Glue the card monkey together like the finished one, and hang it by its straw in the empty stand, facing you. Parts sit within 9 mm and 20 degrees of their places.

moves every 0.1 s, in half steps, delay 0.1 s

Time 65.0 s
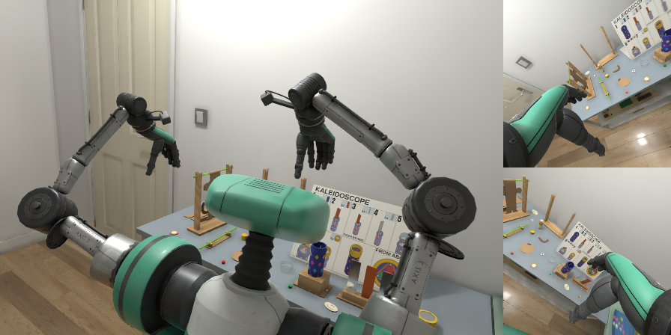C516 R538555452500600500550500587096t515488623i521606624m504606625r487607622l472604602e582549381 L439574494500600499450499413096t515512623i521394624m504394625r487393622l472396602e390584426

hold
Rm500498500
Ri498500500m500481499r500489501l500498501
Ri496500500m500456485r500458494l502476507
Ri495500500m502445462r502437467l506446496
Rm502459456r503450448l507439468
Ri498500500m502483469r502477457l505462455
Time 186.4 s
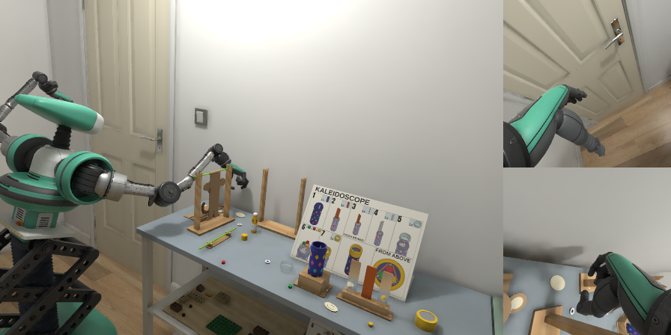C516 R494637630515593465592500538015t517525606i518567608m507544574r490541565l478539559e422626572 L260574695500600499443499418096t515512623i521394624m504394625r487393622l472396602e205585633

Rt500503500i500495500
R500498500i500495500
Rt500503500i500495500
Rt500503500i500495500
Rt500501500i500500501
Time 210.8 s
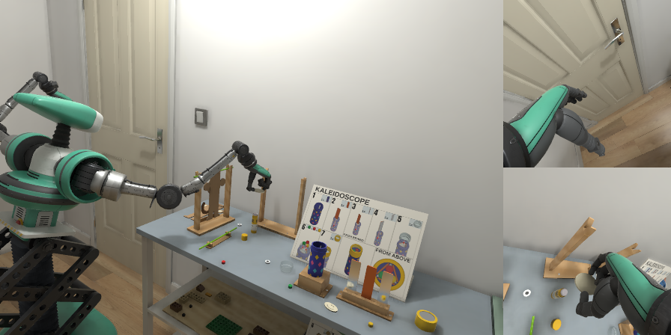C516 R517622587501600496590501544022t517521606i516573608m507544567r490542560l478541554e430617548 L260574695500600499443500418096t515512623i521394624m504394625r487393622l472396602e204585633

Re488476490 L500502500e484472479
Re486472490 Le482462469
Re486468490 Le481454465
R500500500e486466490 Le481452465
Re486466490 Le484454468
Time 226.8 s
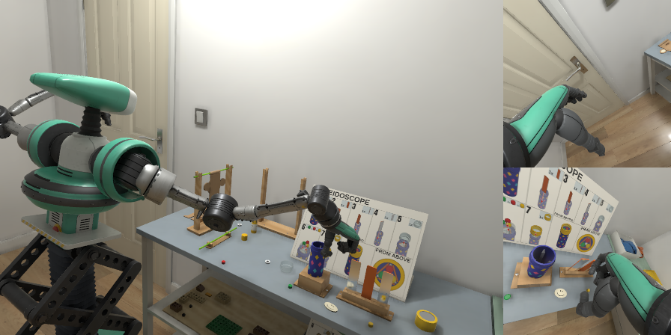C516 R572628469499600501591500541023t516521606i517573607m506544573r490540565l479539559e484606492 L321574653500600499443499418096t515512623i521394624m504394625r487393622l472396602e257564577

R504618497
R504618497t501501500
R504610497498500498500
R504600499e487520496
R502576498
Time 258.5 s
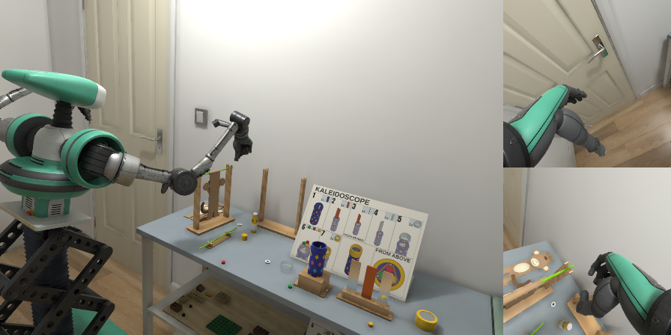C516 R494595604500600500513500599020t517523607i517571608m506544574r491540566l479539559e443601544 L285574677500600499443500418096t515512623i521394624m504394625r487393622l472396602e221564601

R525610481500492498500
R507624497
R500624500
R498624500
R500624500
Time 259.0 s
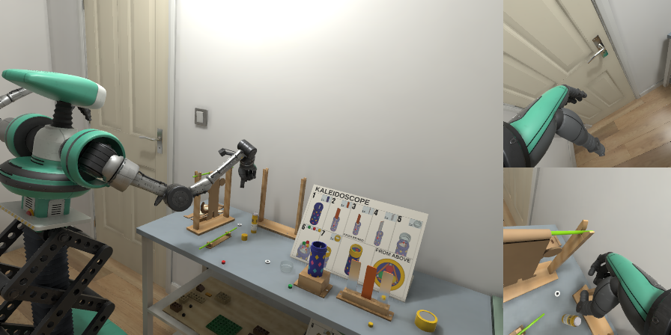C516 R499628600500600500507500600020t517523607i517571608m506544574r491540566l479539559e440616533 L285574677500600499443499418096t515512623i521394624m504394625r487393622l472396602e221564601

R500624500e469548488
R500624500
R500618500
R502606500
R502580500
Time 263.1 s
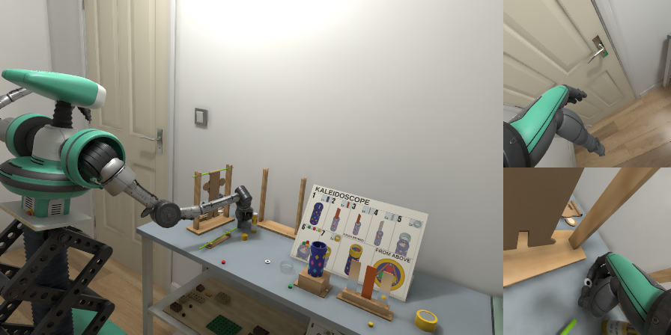C516 R499671600500600500507500600006t518532606i518561607m506543571r490540562l479539556e431628530 L285574677500600499443499418096t515512623i521394624m504394625r487393622l472396602e221564601

Rr500501498
R500500500
R500496500
R500494500
R500490500
R500488500
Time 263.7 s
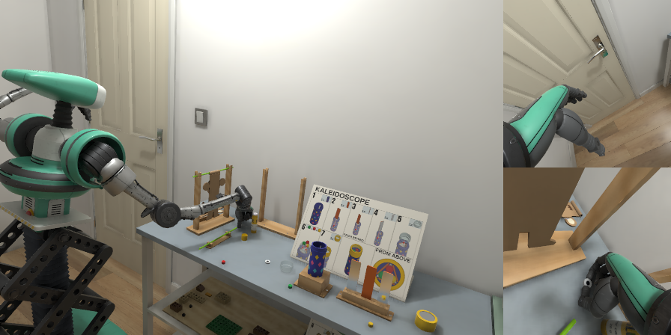C516 R499670600500600499507501600006t518532606i518561608m506543569r490541561l479540555e431628530 L285574677500600499443499418096t515512623i521394624m504394625r487393622l472396602e221564601

R500486500
R502482498
R503478495500502500500
R514462487500508500500
R530434476498514500500
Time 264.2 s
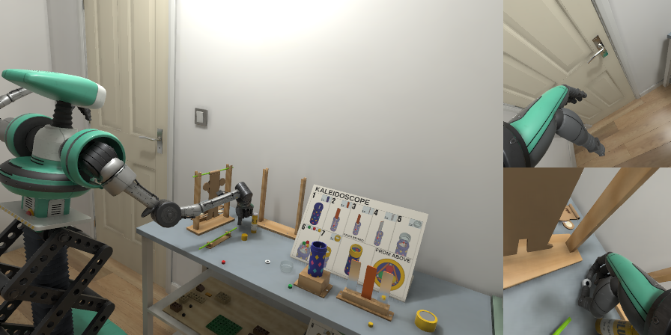C516 R499666599500600499508501600006t518532606i518561608m506543569r490541561l479540555e432627529 L285574677500600499443499418096t515512623i521394624m504394625r487393622l472396602e221564601

R543410467498520502500
R548400462498522502500
R547414460498524500500
R547440460498524500500
R537476469498518500500
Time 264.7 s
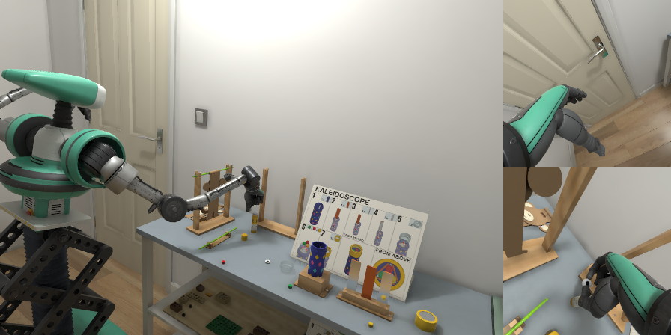C516 R511644590499600498527502596006t518532606i518561608m506543569r490541561l479540555e439619528 L285574677500600499443499418096t515512623i521394624m504394625r487393622l472396602e221564601

R519512484498508500500
R506526497
R500518500t500502499i500497499
hold
hold
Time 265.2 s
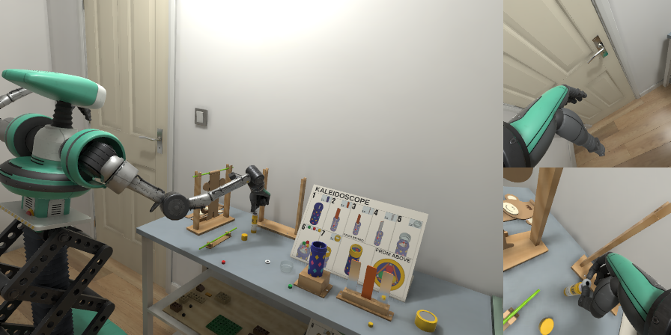C516 R515646587498600497533503594006t518532606i518561608m506543569r490541561l479540555e440618527 L285574677500600499443499418096t515512623i521394624m504394625r487393622l472396602e221564601

hold
Rm500500499l500500499
Rr500501499
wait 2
Ri501496498m500501499
R502500500t500502499
R504502499r500500499
R504504499
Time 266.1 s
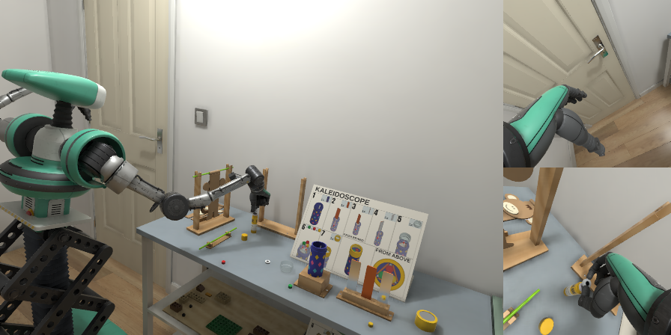C516 R515646587499600497532503595006t518532606i518561608m506544567r490542560l478540554e440618527 L285574677500600499443499418096t515512623i521394624m504394625r487393622l472396602e221564601

R502506500
R500506500
hold
R498502500
R500502500
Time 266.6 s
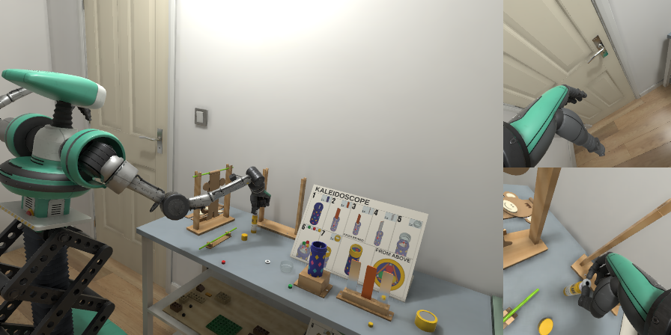C516 R515647587499600497532503595006t518532607i518561608m506544567r490542559l478540554e440618527 L285574677500600499443499418096t515512623i521394624m504394625r487393622l472396602e221564601

R500504500
hold
R500502500
R500500500
hold
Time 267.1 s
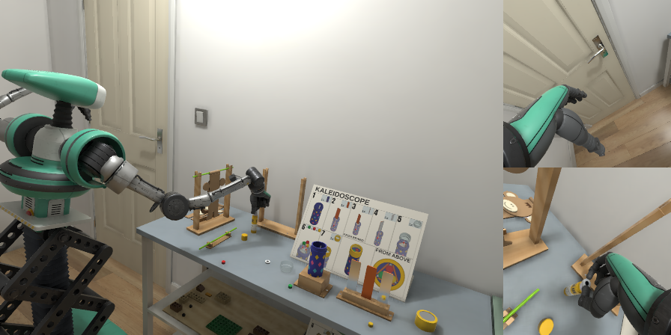C516 R515648587499600497532503595006t518532606i518561608m506544567r490542559l478540554e440618527 L285574677500600499443499418096t515512623i521394624m504394625r487393622l472396602e221564601

hold
hold
hold
hold
R500500498509500496500m500500499l500501499
R499500496515502495500
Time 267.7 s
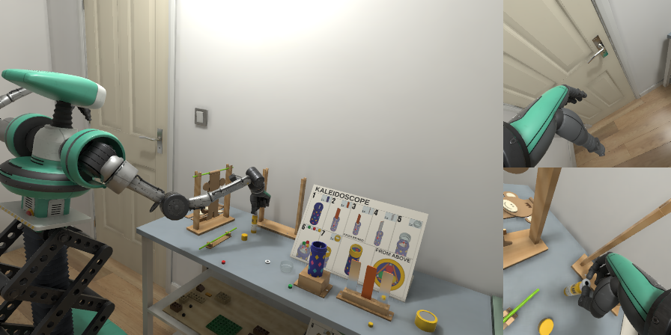C516 R515647587500600499532501595006t518532607i518561607m506544567r490542559l478540554e439619527 L285574677500600499443499418096t515512623i521394624m504394625r487393622l472396602e221564601

R500502500494502503500
R500502502472500511500
R500498502473500509500
R500494500
R495492495498500500500
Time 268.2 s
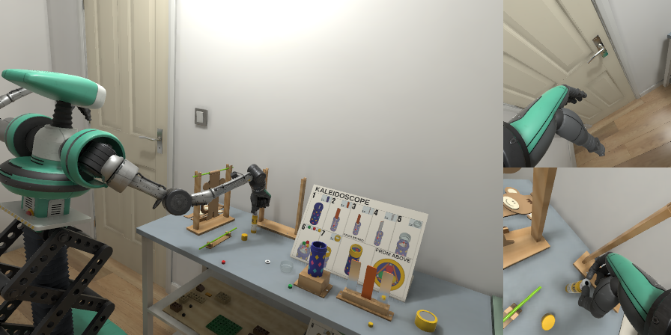C516 R515647587495599488533513594006t518532607i518561607m506544566r490542559l478541553e442615529 L285574677500600499443499418096t515512623i521394624m504394625r487393622l472396602e221564601

R490494492
R491502494
R498506498
R500508500
R500502500502500500500
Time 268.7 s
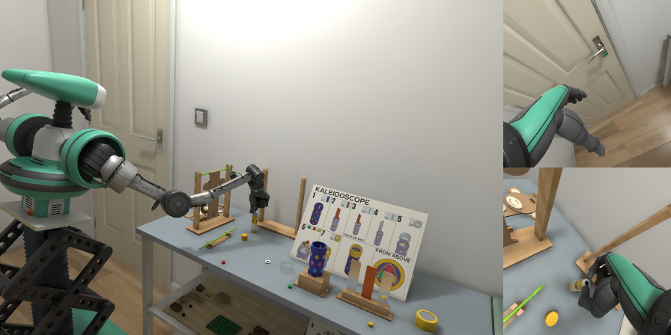C516 R514647586496599488533513594006t518532607i518561607m506544566r490542559l478541553e441616528 L285574677500600499443499418096t515512623i521394624m504394625r487393622l472396602e221564601

R498502498519500492500
R497500496534500487500
R499496494529500490500
R501492496
R508492499t501503498m500500499r499500499
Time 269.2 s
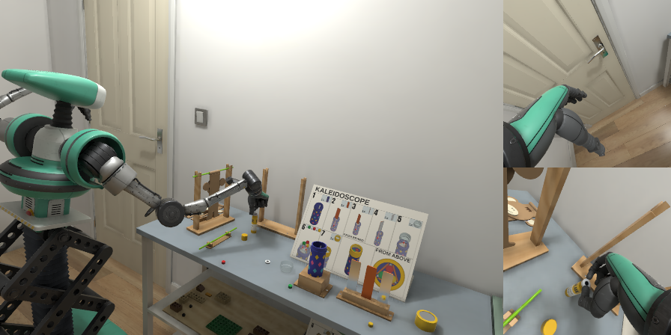C516 R514647586502600506533494594006t518532607i518561607m506544566r490542559l478541553e437623523 L285574677500600499443499418096t515512623i521394624m504394625r487393622l472396602e221564601

R513498495
R509504496
R504508497
hold
R500502502496500501500
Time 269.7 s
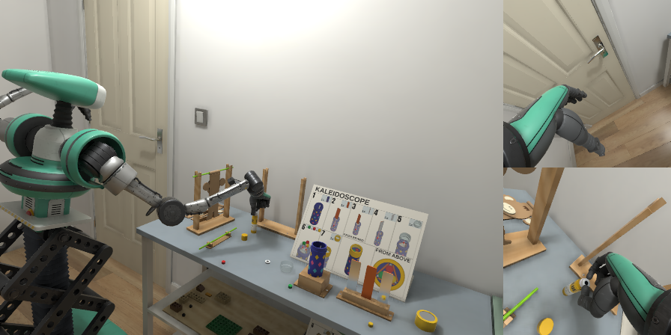C516 R515647585502600506533494594006t519532606i518561608m506544565r490542558l478541553e438622524 L285574677500600499443499418096t515512623i521394624m504394625r487393622l472396602e221564601

R501502504481500506500
R503502504468500512500
R500502502483500507500
R500502498506500497500
hold
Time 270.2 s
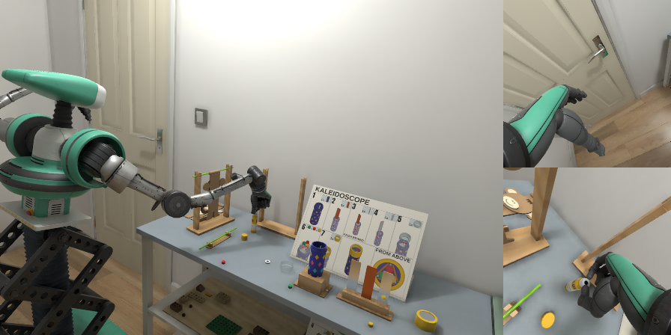C516 R515647585498600494533506594006t519532606i518561607m506544565r490542558l478541553e440618526 L285574677500600499443499418096t515512623i521394624m504394625r487393622l472396602e221564601

R499500496506500497500
R500500500502500500500
hold
hold
R500498500
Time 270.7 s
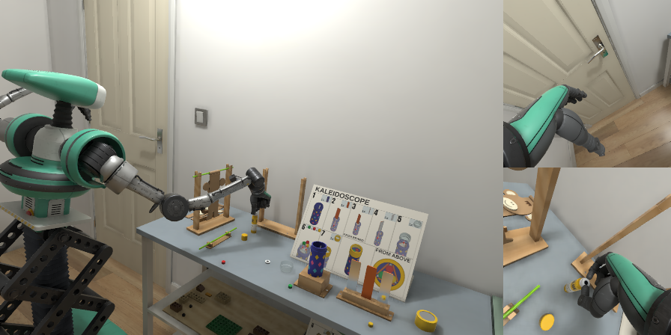C516 R515647585499600497533504594006t519532606i518561607m506544565r490542558l478541553e440619526 L285574677500600499443499418096t515512623i521394624m504394625r487393622l472396602e221564601

R500494500
R500492500
R500490498
R500486498
R500484500
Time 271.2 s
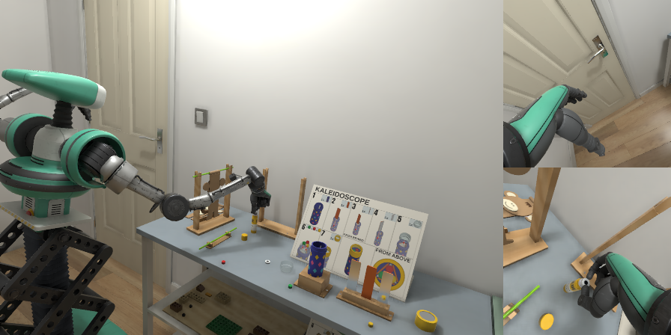C516 R515645585499600497533504594006t519532606i518561608m506544565r490542558l478541553e440618525 L285574677500600499443499418096t515512623i521394624m504394625r487393622l472396602e221564601

R500480500
R500470500
R500436500
R500404500
R497384505500502500500
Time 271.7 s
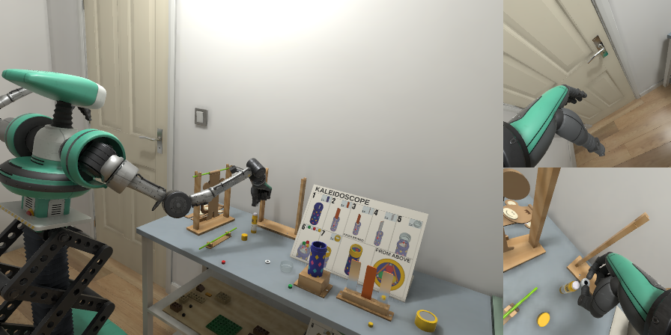C516 R516632585499600497533503594006t519532606i518561608m506544565r490542558l478541553e443613527 L285574677500600499443499418096t515512623i521394624m504394625r487393622l472396602e221564601

R494382511500508502500
R488388533500518502500
R482402556500530500500
R473424584502542500500
R468446600502552500500
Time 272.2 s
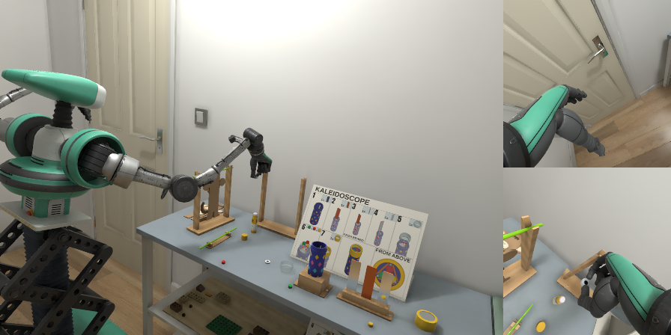C516 R513607594498600497548504588006t519532606i518561608m506544565r490542558l478541553e446603533 L285574677500600499443499418096t515512623i521394624m504394625r487393622l472396602e221564601

R462466609502558500500
R457476608502562500500
R451482597502562500500
R443484586502562498500
R432484572500562498500
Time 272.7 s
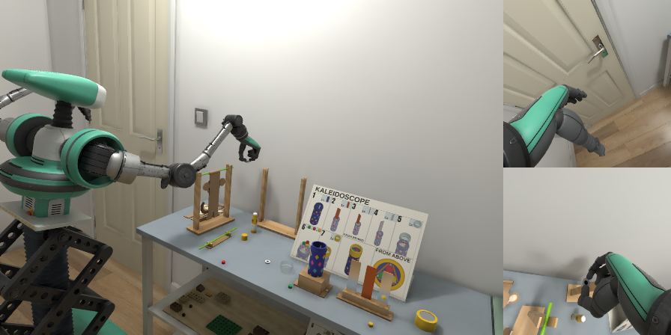C516 R500599623498600499589502545006t519532606i518561608m506544565r490542558l478541553e438597555 L285574677500600499443499418096t515512623i521394624m504394625r487393622l472396602e221564601

R424482561500562500500
R416484549502562500500
R409488538500560498500
R419502525500552498500
R432516519500542500500
